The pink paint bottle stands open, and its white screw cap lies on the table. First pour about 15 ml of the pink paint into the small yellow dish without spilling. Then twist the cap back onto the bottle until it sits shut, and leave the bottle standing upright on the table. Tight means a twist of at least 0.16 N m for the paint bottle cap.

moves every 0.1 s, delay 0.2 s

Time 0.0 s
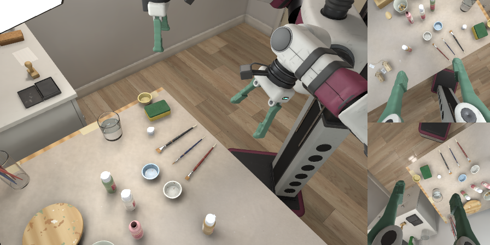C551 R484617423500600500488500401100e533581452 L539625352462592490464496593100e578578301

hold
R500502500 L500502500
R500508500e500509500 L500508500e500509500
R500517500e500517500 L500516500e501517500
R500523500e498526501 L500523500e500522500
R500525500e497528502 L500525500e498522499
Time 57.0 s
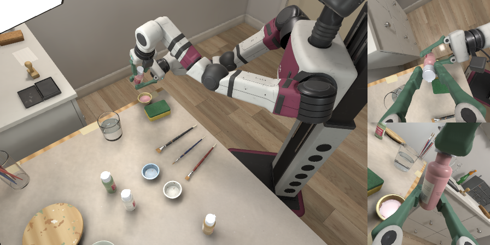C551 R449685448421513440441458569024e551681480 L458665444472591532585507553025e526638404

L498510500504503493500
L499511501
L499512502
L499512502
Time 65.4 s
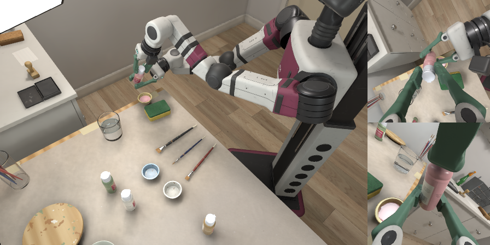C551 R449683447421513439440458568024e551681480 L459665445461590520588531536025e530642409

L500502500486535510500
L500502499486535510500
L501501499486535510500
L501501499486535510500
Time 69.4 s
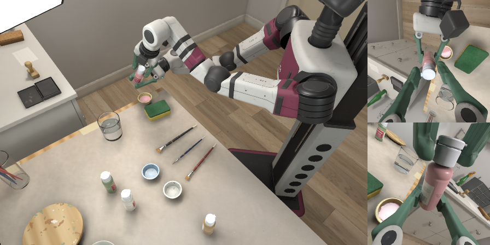C551 R449683447422512439441457568024e551681480 L459666445465590525586541471037e528642407

L500500500517455488500
L501500500514466490500
L500499500507484496500
L500500499
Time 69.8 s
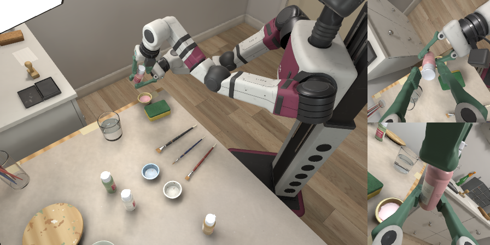C551 R449683447422512439441457568024e551681480 L459666445466591525588521543037e528642407

hold
L500500500500501500480
hold
hold
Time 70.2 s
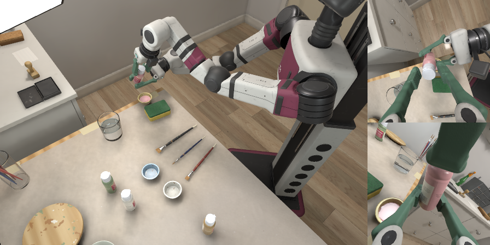C551 R449683447422512439441457568024e551681480 L459666445465590525581515557037e528642407

hold
hold
hold
hold
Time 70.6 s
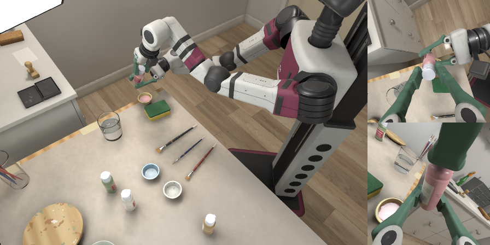C551 R449683447422512439441457568024e551681480 L459666445466590526581515556026e528642407

hold
hold
hold
hold
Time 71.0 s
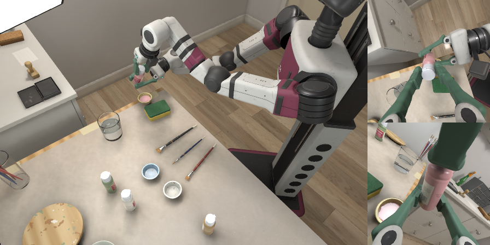C551 R449683447422513439441457568024e551681480 L459666445466590526581515556025e528642407

hold
L501499500492520506500
L501499500484540511500
L500500500482546513500
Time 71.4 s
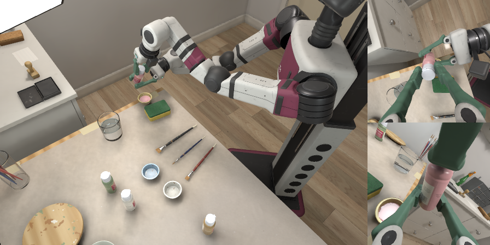C551 R449683447421513439441457568024e551681480 L459666445466590526581515556025e528642407

L500500500482546513500
L501500500481546513500
L501500499481547513500
L501500499481547512500
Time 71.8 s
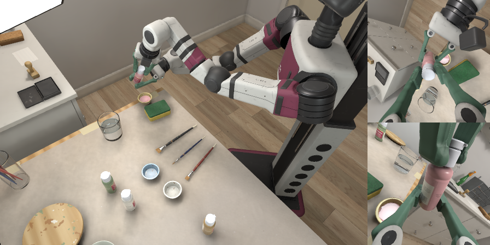C551 R449683447422512439440458568024e551681480 L459666445465590526592539490025e528642407

L501500499481546512500
L501500499480547513500
L501500499480547513500
L500500499480546513500
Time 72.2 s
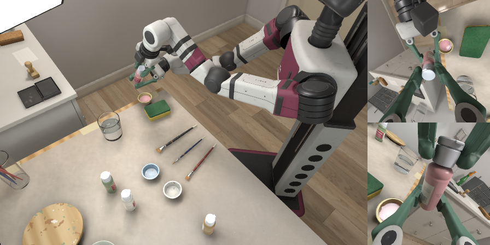C551 R449683447422512439440458569024e551681480 L459666445464590527550542424025e528643407

L500500499480546513500
L500500499481546513500
L500500499481546514500
L500500499480546514500
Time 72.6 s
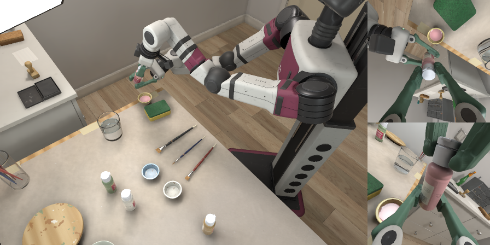C551 R449683447422512439440458568024e551681480 L459666445465590527477520405025e528643407

L500500499480546514500
L500500499481546514500
L500500499482546514500
L499500500482547514500
